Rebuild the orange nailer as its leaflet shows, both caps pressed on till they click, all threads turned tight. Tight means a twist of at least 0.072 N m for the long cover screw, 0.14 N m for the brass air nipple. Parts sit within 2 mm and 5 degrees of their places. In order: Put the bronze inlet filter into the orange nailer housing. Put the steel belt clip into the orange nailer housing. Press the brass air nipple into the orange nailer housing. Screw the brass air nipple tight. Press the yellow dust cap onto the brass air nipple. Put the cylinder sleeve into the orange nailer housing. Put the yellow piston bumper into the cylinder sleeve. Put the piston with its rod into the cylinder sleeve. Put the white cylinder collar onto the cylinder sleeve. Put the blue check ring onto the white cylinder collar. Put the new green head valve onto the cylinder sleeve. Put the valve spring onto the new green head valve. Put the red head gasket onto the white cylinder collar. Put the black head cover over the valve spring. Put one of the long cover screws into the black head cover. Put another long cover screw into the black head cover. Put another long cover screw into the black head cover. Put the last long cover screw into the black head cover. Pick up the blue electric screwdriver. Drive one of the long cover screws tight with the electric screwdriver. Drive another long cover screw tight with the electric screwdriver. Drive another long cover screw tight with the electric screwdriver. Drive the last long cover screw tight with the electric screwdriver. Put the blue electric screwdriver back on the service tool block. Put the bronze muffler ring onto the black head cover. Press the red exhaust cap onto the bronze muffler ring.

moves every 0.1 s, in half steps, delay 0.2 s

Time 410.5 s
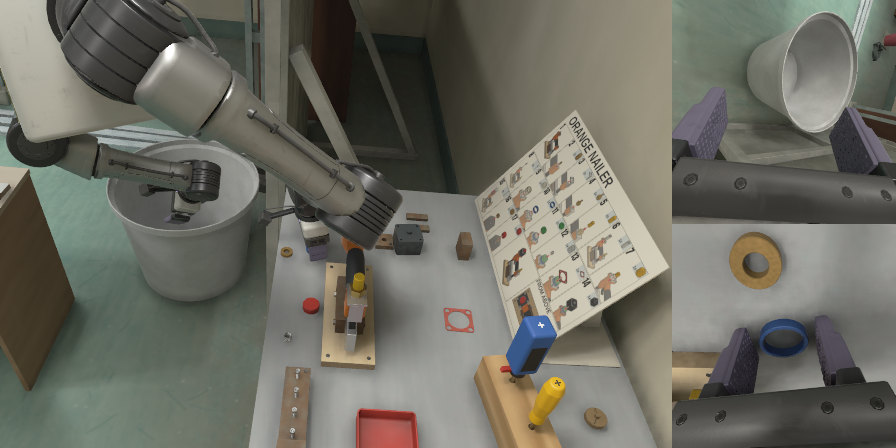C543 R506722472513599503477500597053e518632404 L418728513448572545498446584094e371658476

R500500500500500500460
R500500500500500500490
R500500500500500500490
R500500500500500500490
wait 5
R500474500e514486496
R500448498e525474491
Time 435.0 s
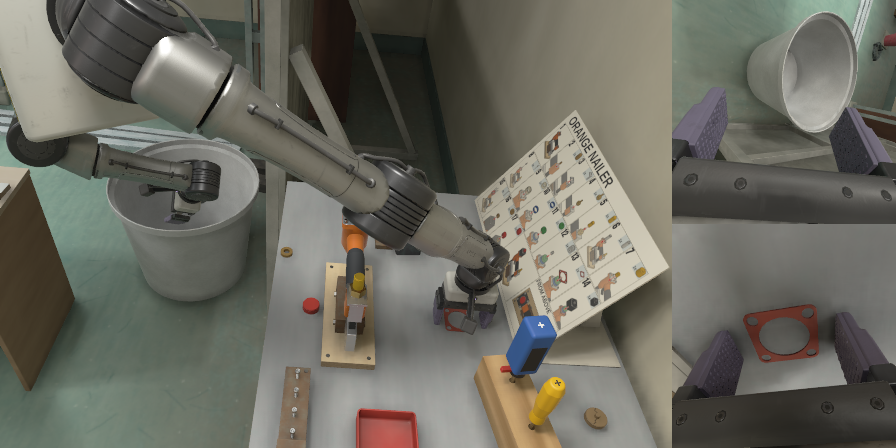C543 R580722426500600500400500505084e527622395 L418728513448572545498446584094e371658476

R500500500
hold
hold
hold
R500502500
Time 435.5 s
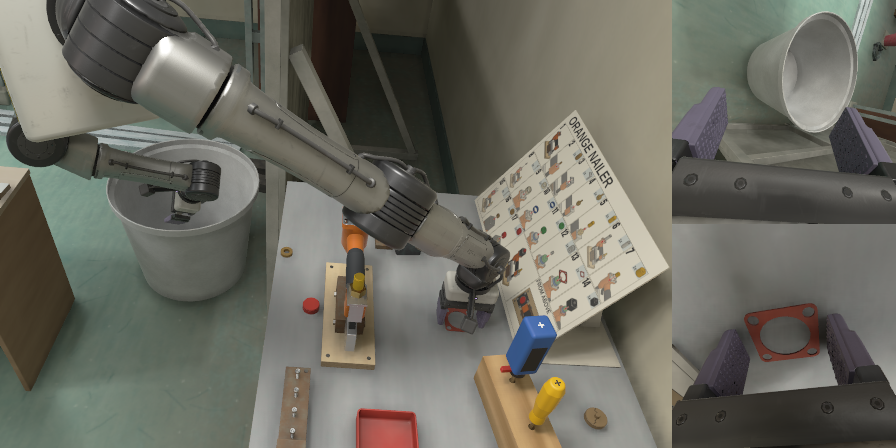C543 R580722426500600500400500506071e527622395 L418728513448572545498446584094e371658476

R500504500
R500506500
R500506500
R500504498
R500500500
hold
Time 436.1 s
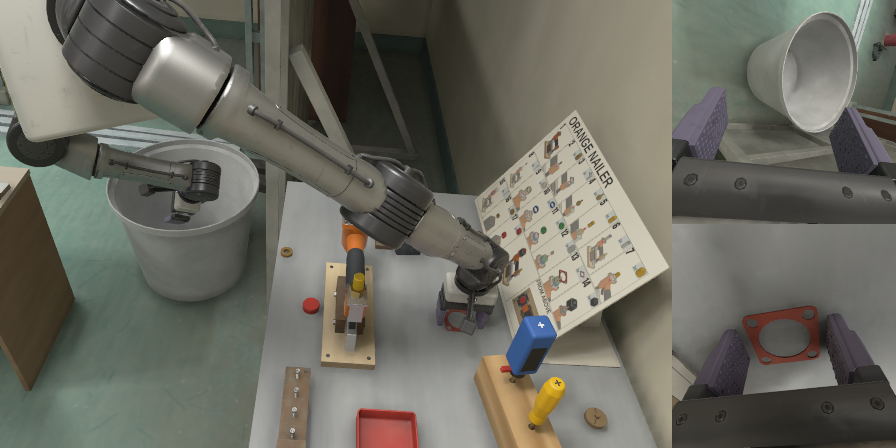C543 R580723426500600500400500506071e526623396 L418728513448572545498446584094e371658476

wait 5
R500500498500500500460
R500500498500500500460
R500500500500500500460
R500500500500500500460
R500500500500500500460
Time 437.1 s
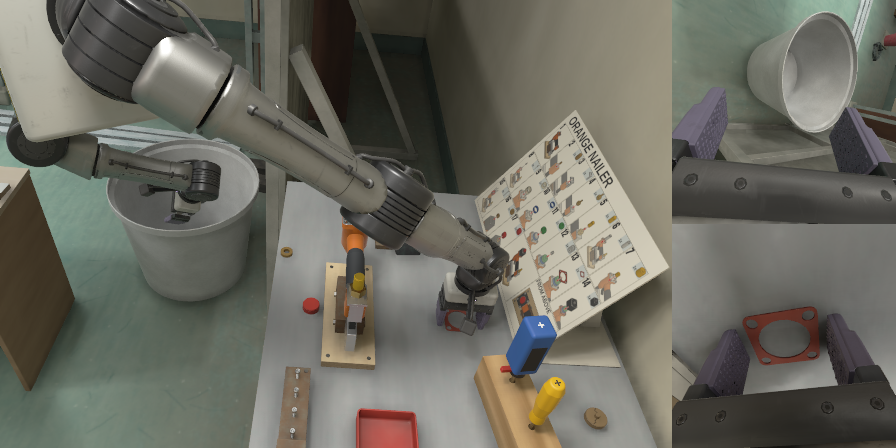C543 R580723426500600500400500506068e526622396 L418728513448572545498446584094e371658476

R500500500500500500490
R500500500500500500490
R500500500500500500490
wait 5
R498474502
R496450502
R490436503
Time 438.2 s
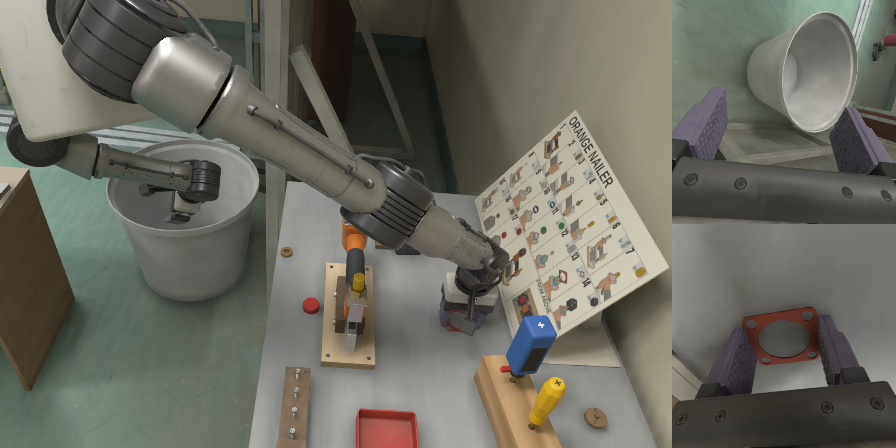C543 R580723426500600500400500506057e526622396 L418728513448572545498446584094e371658476

R475432509
R454426517
R442424523e520436447
R438422525500498502500
R436420525500498502500
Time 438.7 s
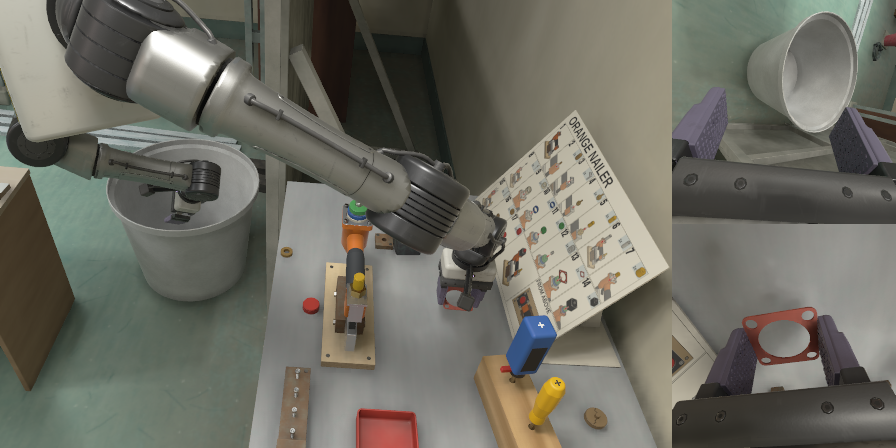C543 R574706428501600500400501506057e533608380 L418728513448572545498446584094e371658476

R434422526
R435422528
R437422527500498502500e506458479
R437422527e507460487
R437422527e505466489
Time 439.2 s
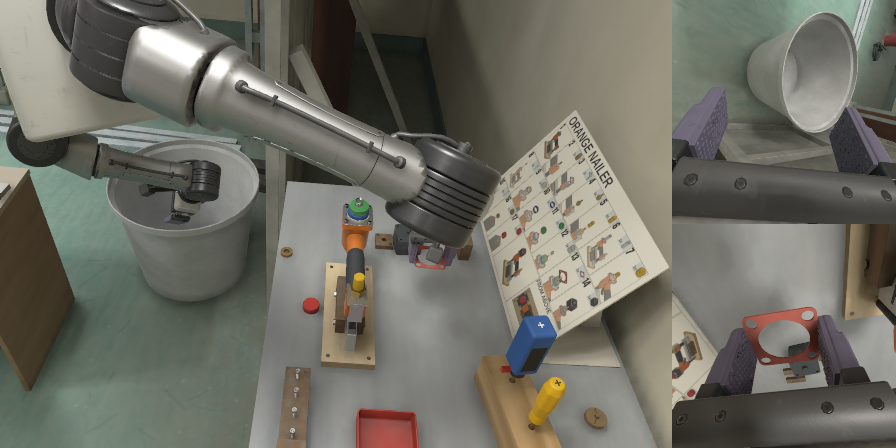C543 R557685435501600500400501505057e536594369 L418728513448572545498446584094e371658476

R435424528500498500500e506468495
R427434530
R421452533
R418478536
R423504533
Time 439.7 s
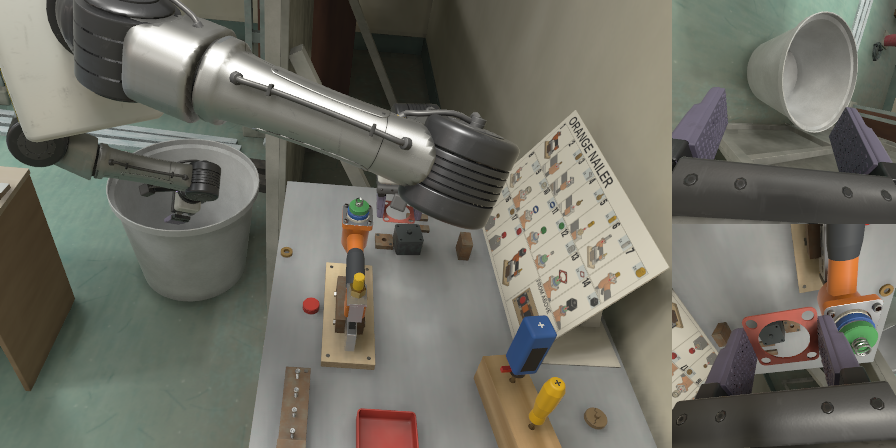C543 R539664442501600500400501503057e538585367 L418728513448572545498446584094e371658476

R450530522
R483542506
R500530500
R502510500500498500500
R500500500
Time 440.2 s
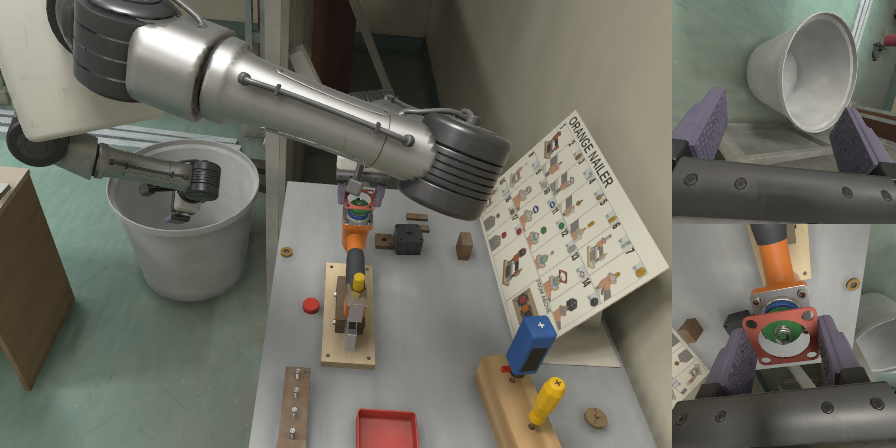C543 R524667449501600500400501503057e539590374 L418728513448572545498446584094e371658476

hold
hold
R502502500
R502506502498500500500
R500508502
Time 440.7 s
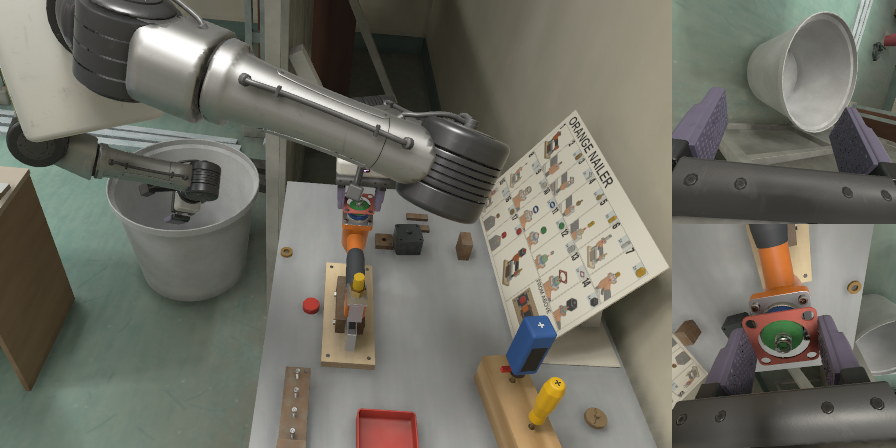C543 R524668449501600500400501502057e538591375 L418728513448572545498446584094e371658476

R500510502
R500510500
R500510500
R500510500
R500512500
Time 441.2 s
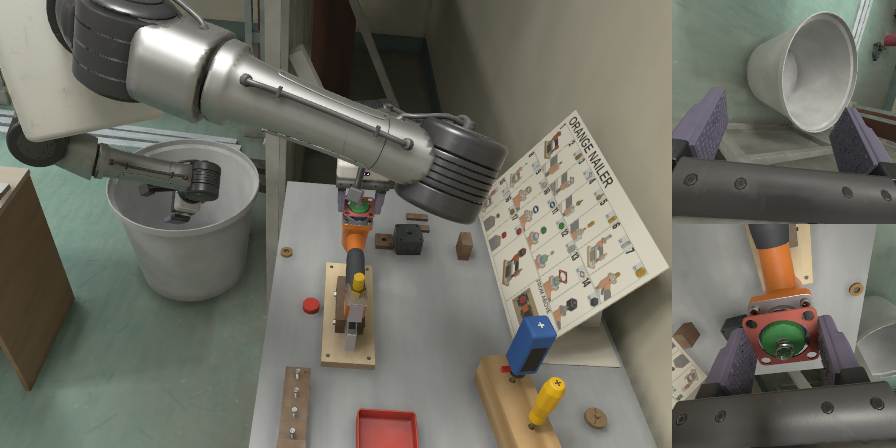C543 R524670449500600499400500502057e538592376 L418728513448572545498446584094e371658476

R500512500
R500510500e500500504
R500510500e502496504
R502510500e500502502
R500512500
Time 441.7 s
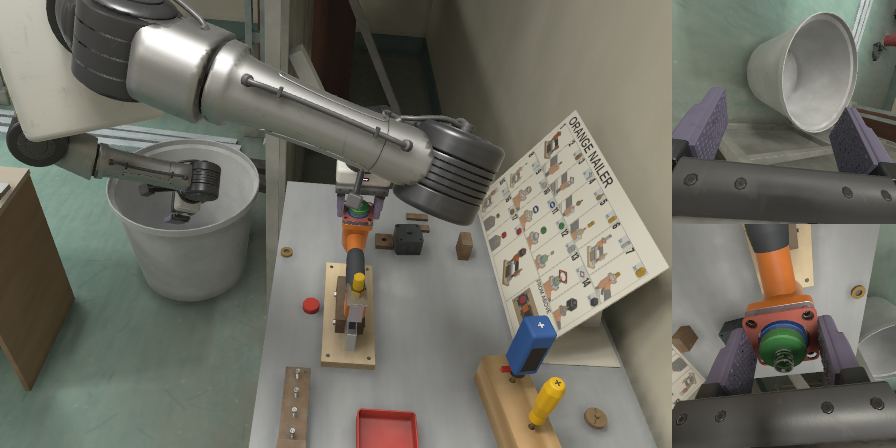C543 R524673449500600499400500502057e538593376 L418728513448572545498446584094e371658476

R500510500
R500506500
R500500500
hold
hold
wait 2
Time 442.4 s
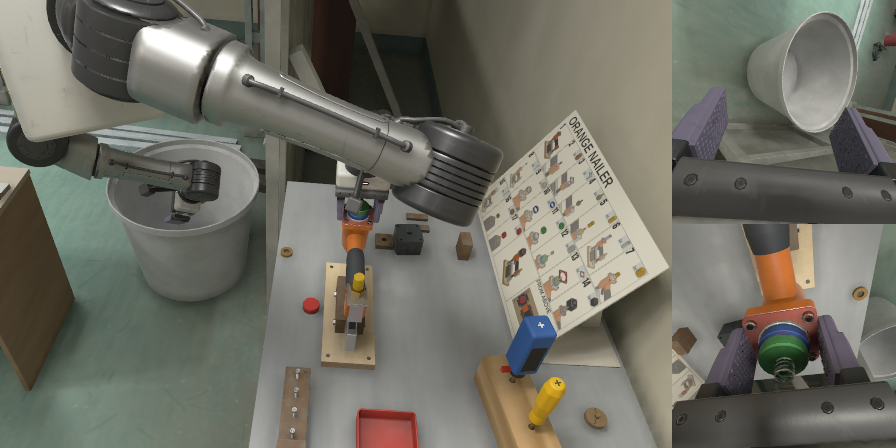C543 R524675449500600499400500502057e538594377 L418728513448572545498446584094e371658476

hold
R500500500500500500511
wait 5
R500496500
R500474500
R502448500
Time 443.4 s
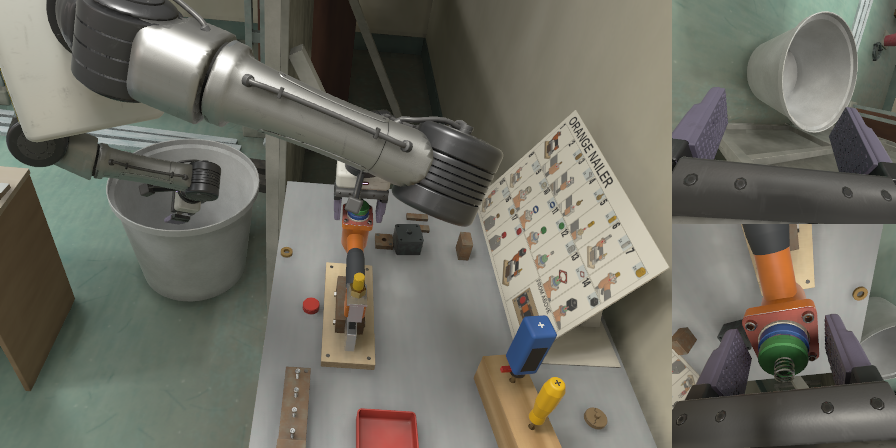C543 R524675449500600499400500502068e538594377 L418728513448572545498446584094e371658476

R504434502
R509436507500500500523
R527460525
R551486544500496500500
R567512557e508500553
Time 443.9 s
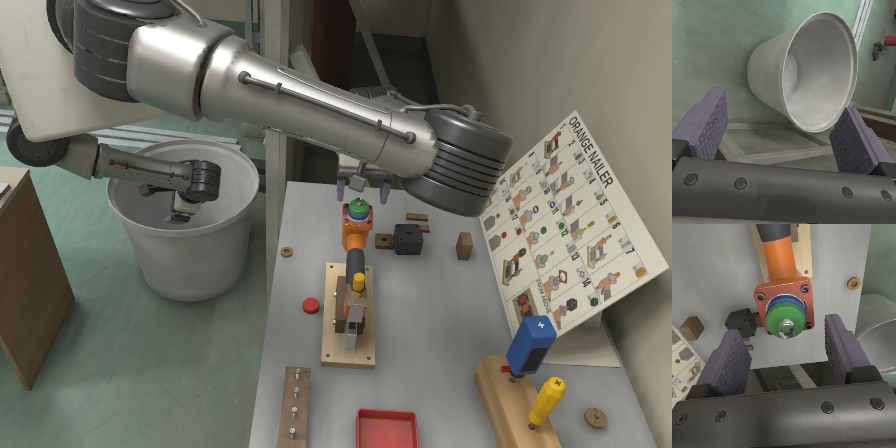C543 R525663450501600499400501502068e539588375 L418728513448572545498446584094e371658476

R571530558500496500500e505512562
R565548555500494500500e501524562
R558564550502494500500e497532561
R549576543502496500500
R542582535502496500500
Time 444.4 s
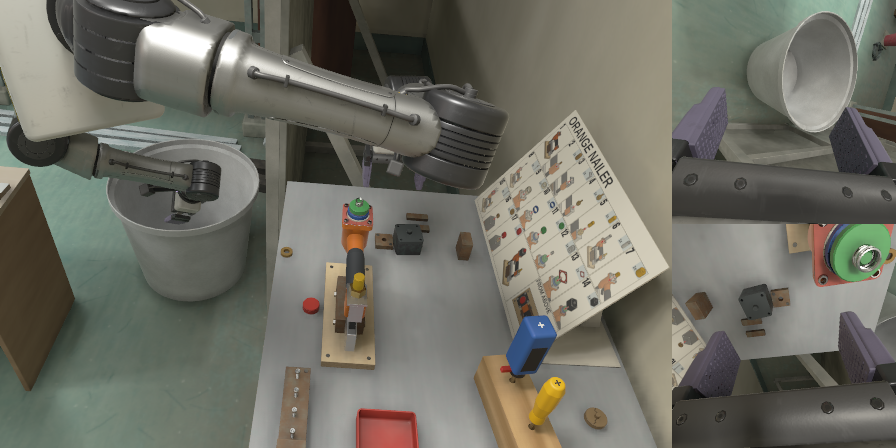C543 R541667464500600499400500498091e541589388 L418728513448572545498446584094e371658476

R538588532500494498500
R538590530500494498500
R536590530502496500500
R531586527502496500500
R518572516
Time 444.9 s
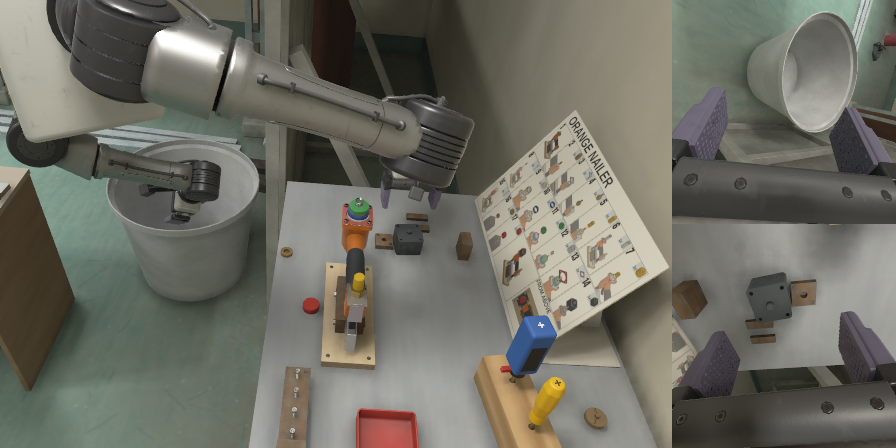C543 R553689474500600499400500494091e536603405 L418728513448572545498446584094e371658476

R507554507
R504530500
R502512498500500498500
hold
hold
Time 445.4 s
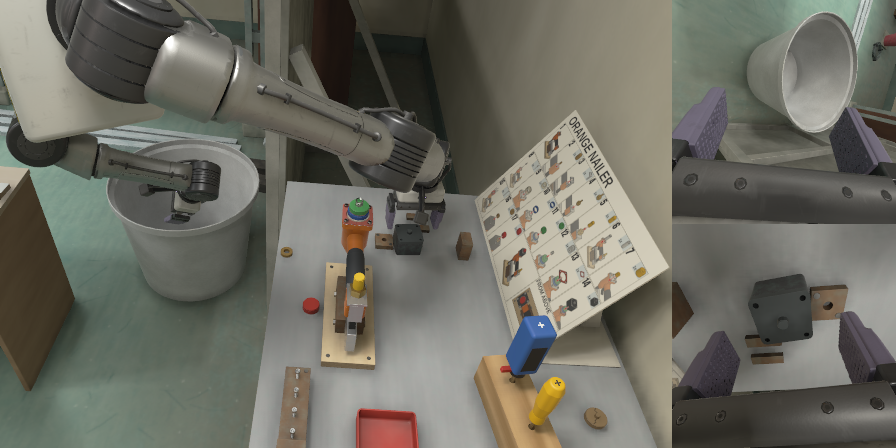C543 R558705478499600500400499492091e528614416 L418728513448572545498446584094e371658476

R500516502500502500480
R502532504
R498540504500502500500
R498538502
R500536500
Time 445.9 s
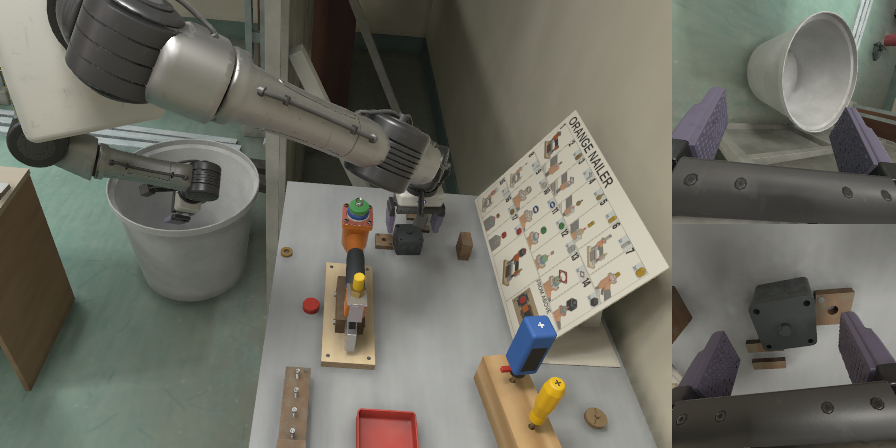C543 R558709478500600500400500493090e526617418 L418728513448572545498446584094e371658476

R502532500
R498522500
hold
R502500500
R502498500500500500460
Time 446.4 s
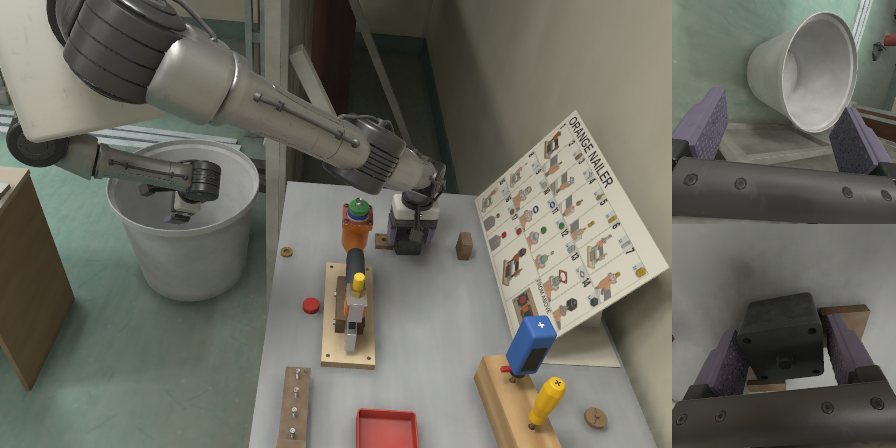C543 R558718478500600500400500493071e520623425 L418728513448572545498446584094e371658476

R500500500500500500460
R500500500500500500460
R500500500500500500460
R500500500500500500460
R500500500500500500490
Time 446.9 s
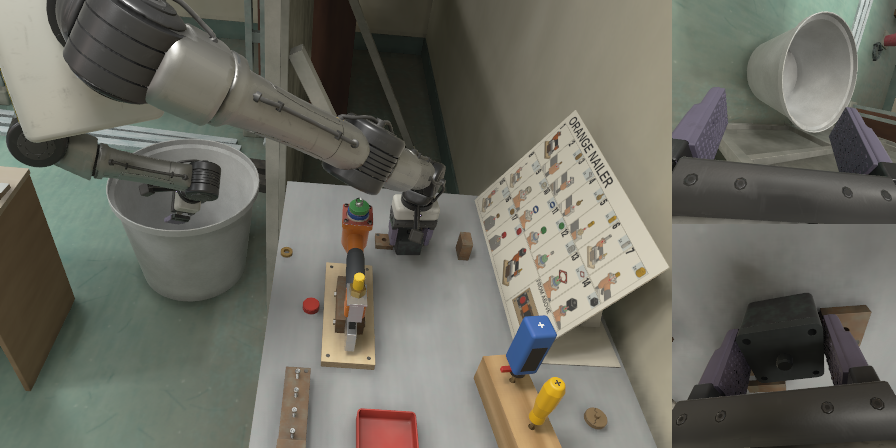C543 R558718478500600500400500493061e520623425 L418728513448572545498446584094e371658476

R500500500500500500490
R500500500500500500490
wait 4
R500474500e524476481
R500448500e544456463
R502432498
R500430496
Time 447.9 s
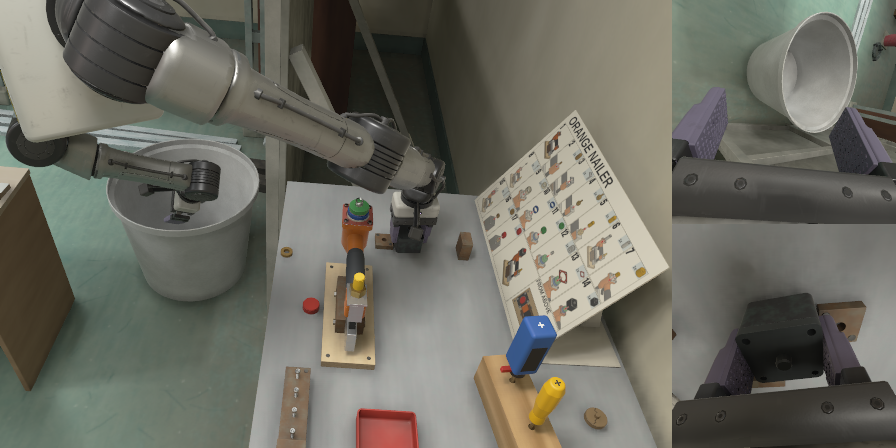C543 R558714478500600500400500493058e522621423 L418728513448572545498446584094e371658476

R491426493
R485422488
R475414477
R466408470e535436436
R462404466e529434438
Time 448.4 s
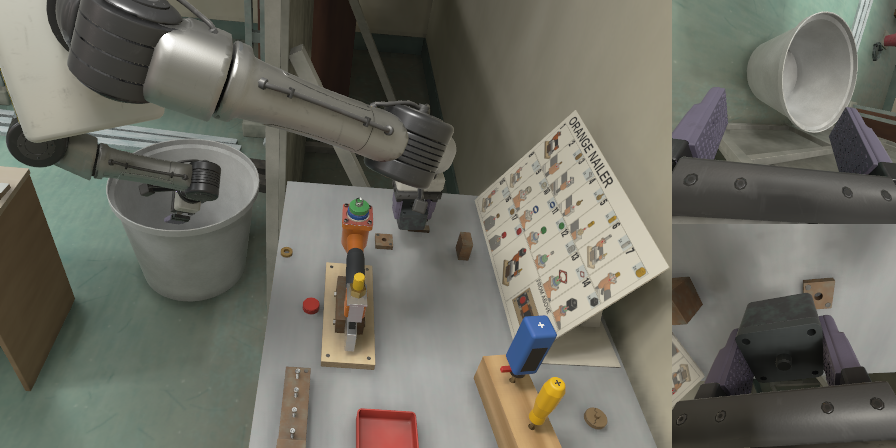C543 R556694476500600500400500493058e533608411 L418728513448572545498446584094e371658476

R462402468e523436439
R460404466
R455408463
R446420454500504500500
R436436447500508500500
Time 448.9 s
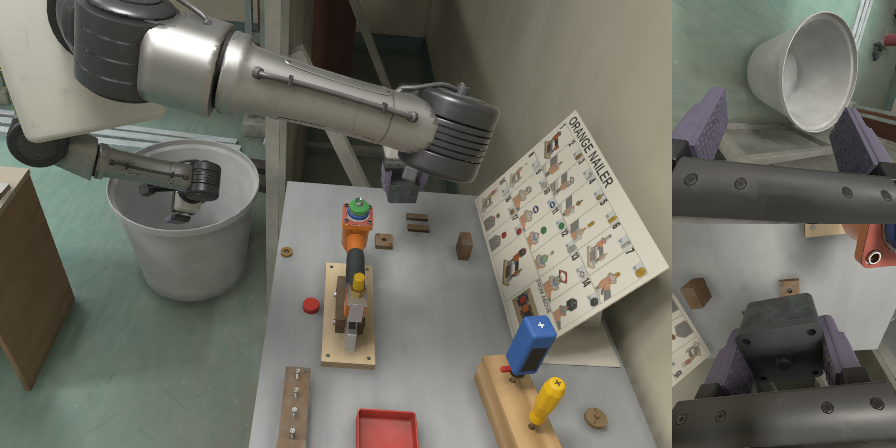C543 R545668467500600500400500493058e540591393 L418728513448572545497446584094e371658476

R426458438498510502500
R426480438498512502500e493486442
R442504452500510500500
R465520472500506500500
R485518488
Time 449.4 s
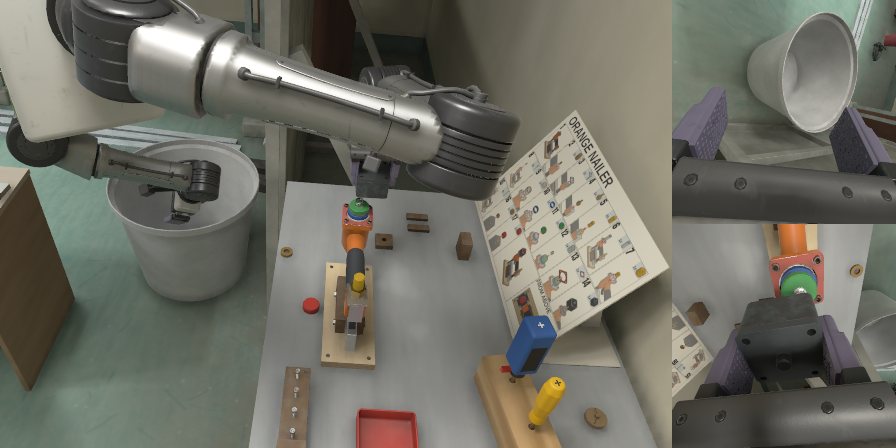C543 R527656452501600500400501501058e540584376 L418728513448572545498446584094e371658476

R496506496
hold
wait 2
R500502500
R500506500
R500508500
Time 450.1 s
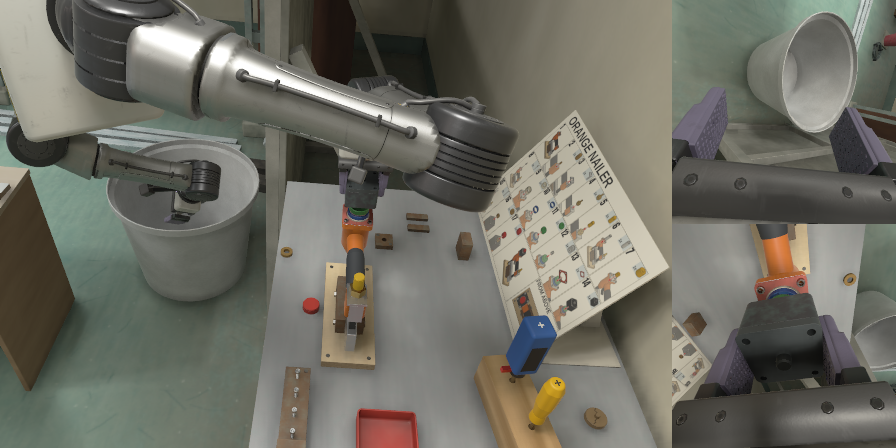C543 R524659449500600500400500503058e539585374 L418728513448572545498446584094e371658476

R500508500
R500510500
R500510500
R500510500
R500512500
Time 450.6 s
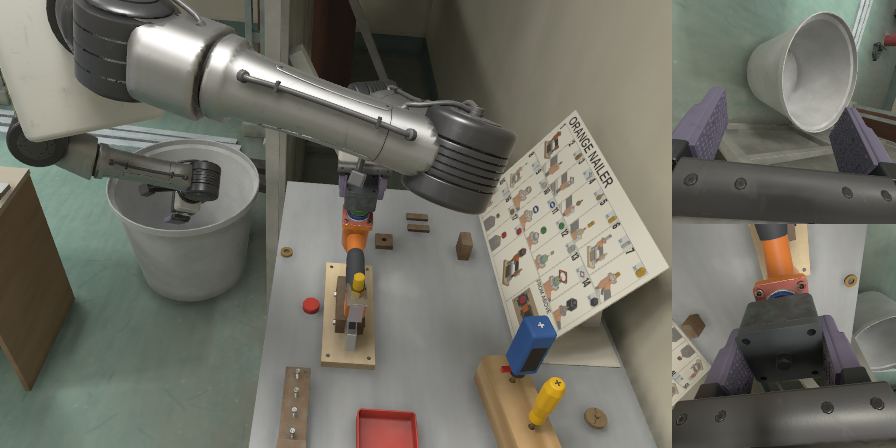C543 R524662449500600500400500503058e539587374 L418728513448572545498446584094e371658476

R500512500
R500510500
R500510500
R500510500
R500510500
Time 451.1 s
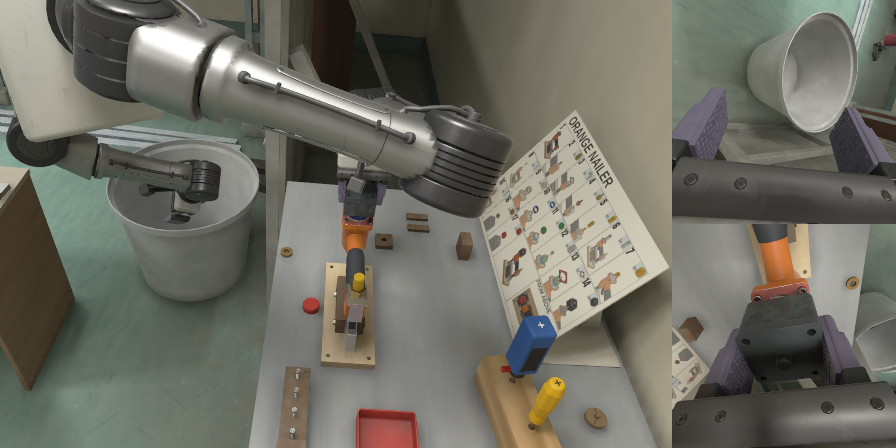C543 R524665449500600500400500503058e539589375 L418728513448572545498446584094e371658476

R500510500
R500510500
R500510500
R500510500
R500510500
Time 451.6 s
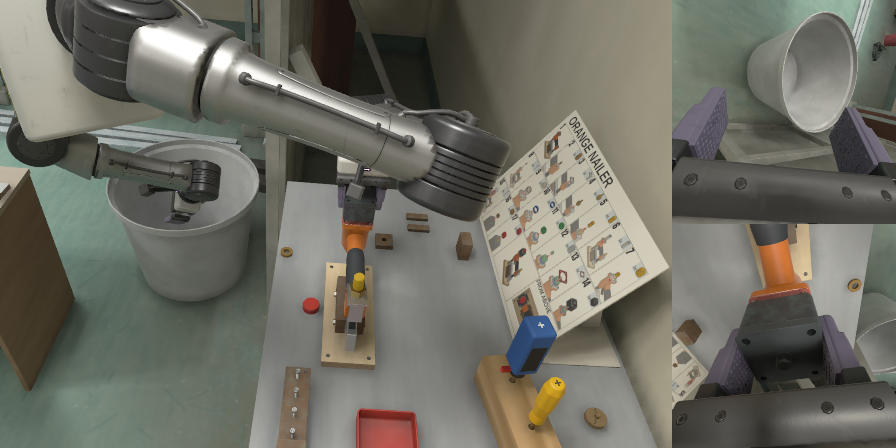C543 R524668449500600500400500503058e539590375 L418728513448572545498446584094e371658476

hold
R500500500
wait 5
R500500500500500500511
hold
hold
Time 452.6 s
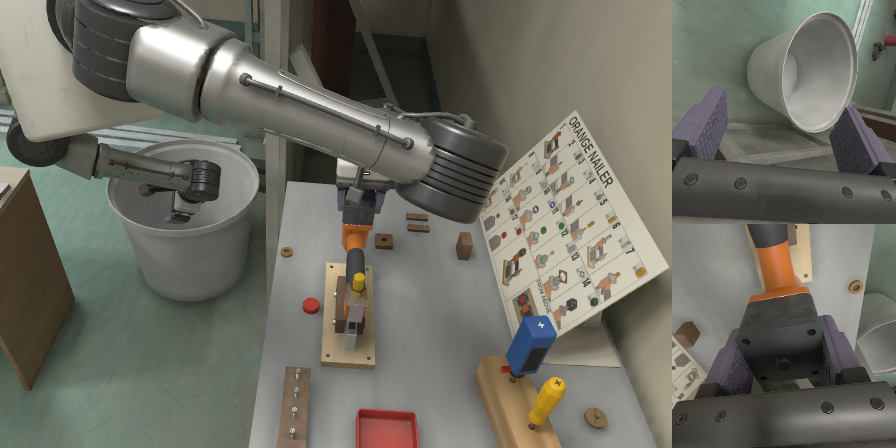C543 R524670449500600500400500503058e538591375 L418728513448572545498446584094e371658476

hold
hold
R500482500
R500456500500500500460
R502436496
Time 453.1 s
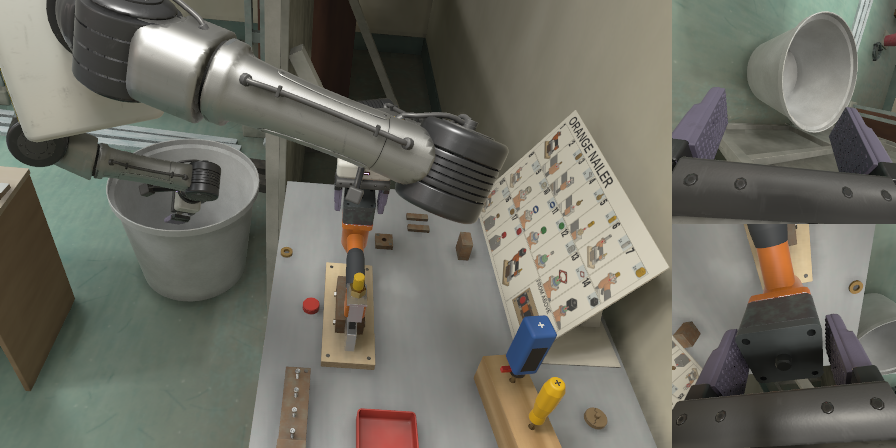C543 R524669449500600500400500503069e538591375 L418728513448572545498446584094e371658476

R501430490
R499444470496510500500
R495470442492522501500
R495492420490530503500
R494504408490534503500e475486424
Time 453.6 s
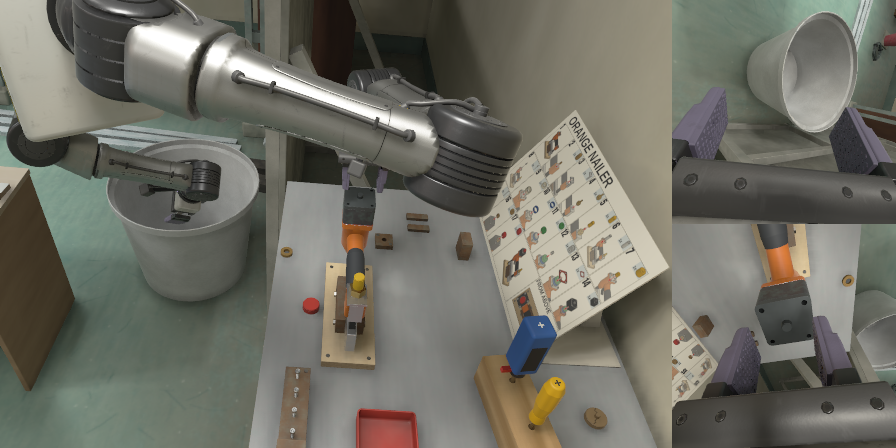C543 R524654444500600499400500508045e539584370 L418728513448572545498446584094e371658476

R493510404491536505500e469488421
R493510406491534505500
R493512404491534505500
R491512406491534505500
R492514408491534505500
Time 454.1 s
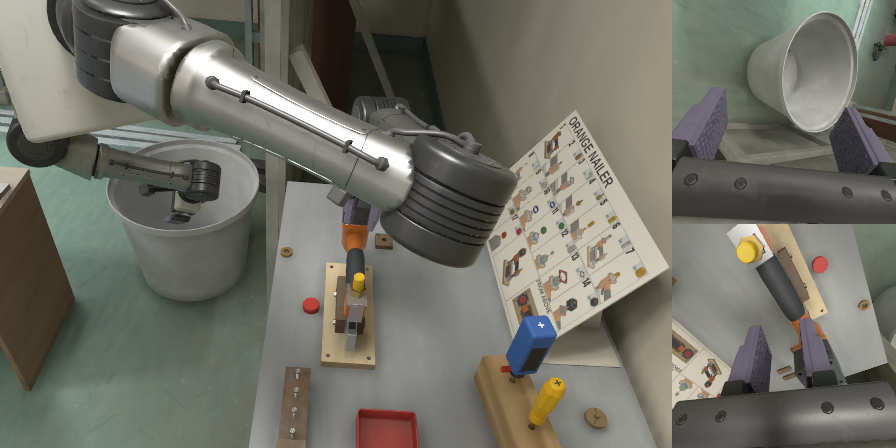C543 R522655419495599491408499539029e531581349 L418728513448572545497446584094e371658476

R492518410491534505500
R489524419491534505500
R484534431491534505500
R480546446493534507500
R475556457493536509500
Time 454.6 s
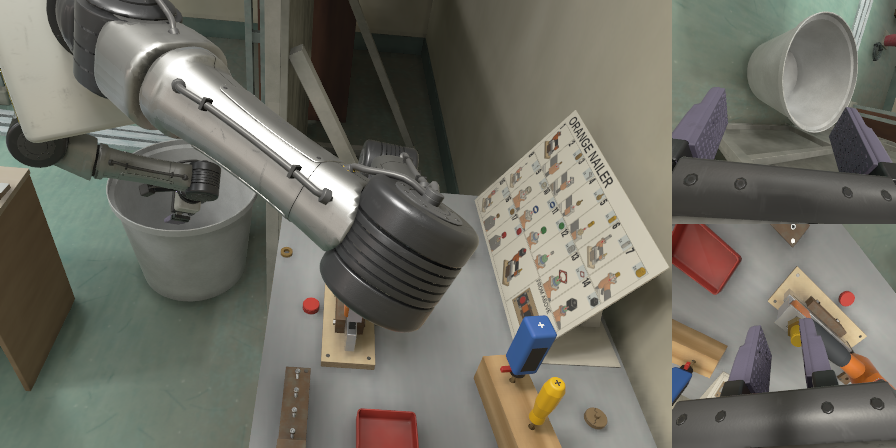C543 R519661396486598485426499567029e518580330 L418728512448572545498446584094e371658476

R472566469495536509500
R468576482495534509500e507522511
R465582490495534509500e514528520
R465584494495534509500e515534522
R465584494495534509500e513540525
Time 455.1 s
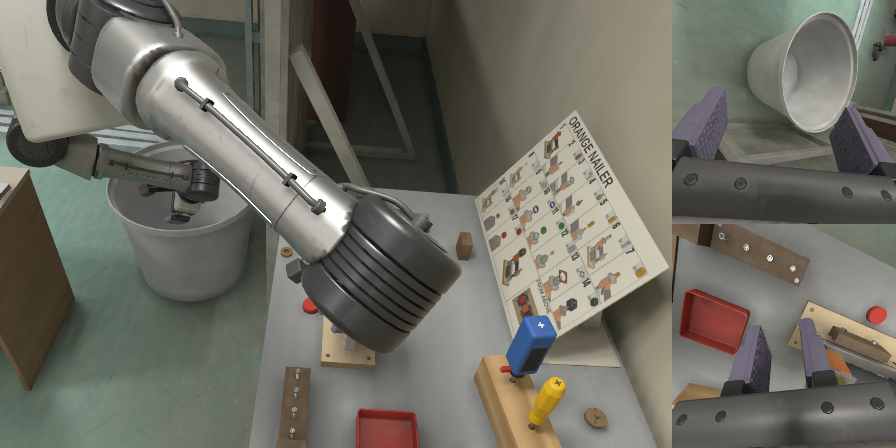C543 R512678386473595486452499587029e515584328 L418728513448572545498446584094e371658476

R465582494497532508500e509542525
R469574493497524506500e507540523
R475560495498512502500e504534520
R486538498
hold
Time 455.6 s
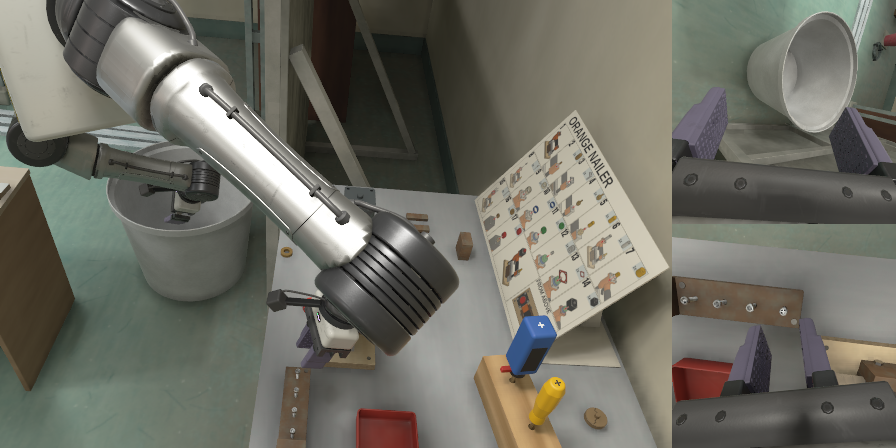C543 R503700385463593491477500597029e518595335 L418728513448572545498446584094e371658476

hold
hold
R500500500
R498504500500500500493
R496514498
R494524497
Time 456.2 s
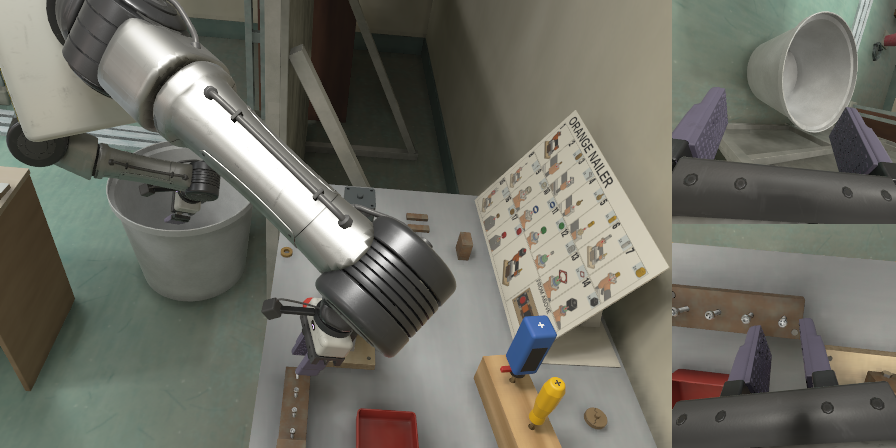C543 R501703384464593491477500597029e518597336 L418728513448572545498446584094e371658476

R490528497
R490526497
R496516498
hold
hold
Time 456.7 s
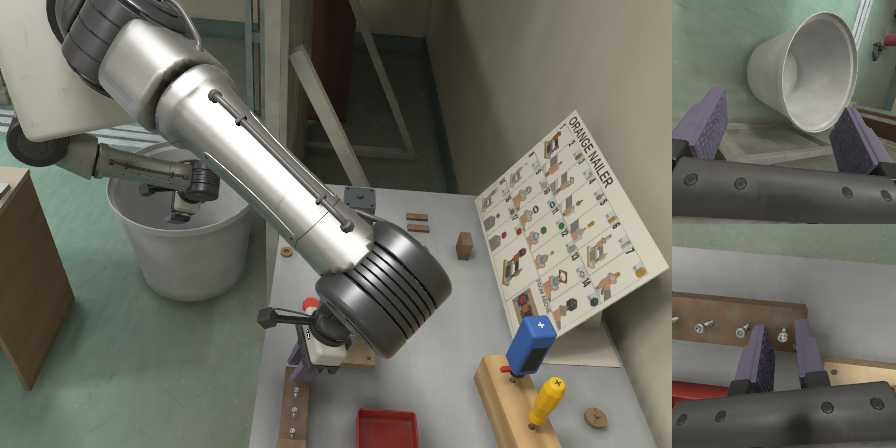C543 R499709384464593491478500597022e518601339 L418728513448572545498446584094e371658476

R500498500500500500478
hold
R500500500
hold
hold
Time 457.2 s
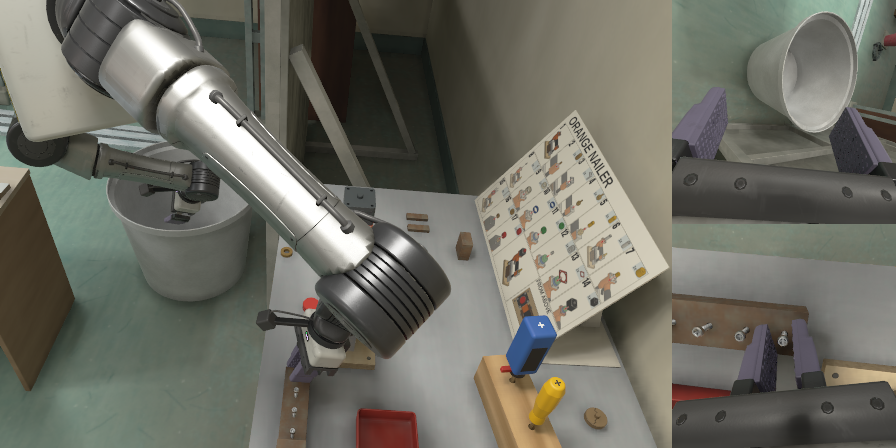C543 R499710384464593491477500597013e518602339 L418728513448572545498446584094e371658476

hold
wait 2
R500474500
R500448500
R500436498
R500436498
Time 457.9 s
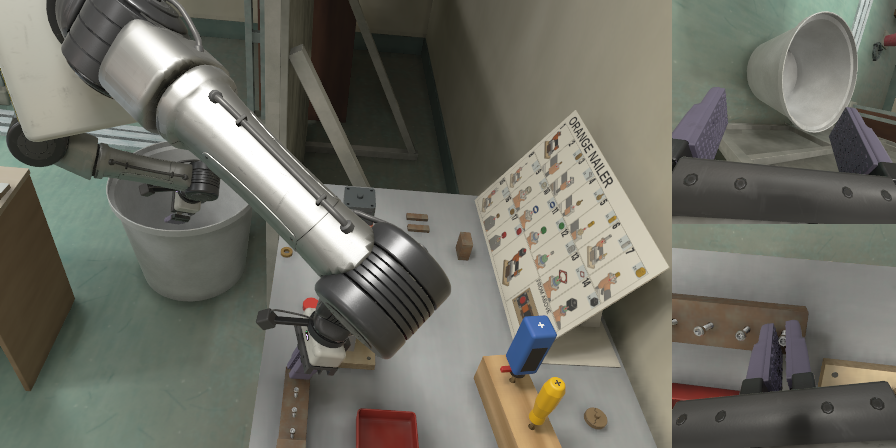C543 R499708384464593491478500597008e518600338 L418728513448572545498446584094e371658476

R500434502
R503434506
R514434517e496468486
R526434531e508472499
R538432550
